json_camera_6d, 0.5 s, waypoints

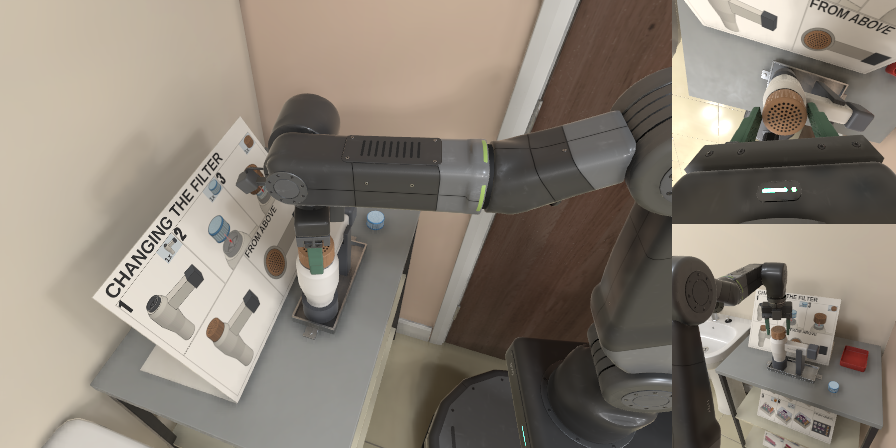R -31 39 668, 2 67 74, -4 -74 67, 66. Base. Camera 1558, -2 -66 -75
{"arm": {"position": [-0.031, 0.039, 0.668], "rotation": [-0.999, 0.042, -0.010, -0.037, -0.744, 0.667], "gripper": 0.066}, "base": [0.000, 0.000, 0.000]}

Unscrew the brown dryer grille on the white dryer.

{"arm": {"position": [-0.032, 0.039, 0.668], "rotation": [-0.999, 0.040, -0.011, -0.038, -0.749, 0.662], "gripper": 0.044}, "base": [0.000, 0.000, 0.000]}
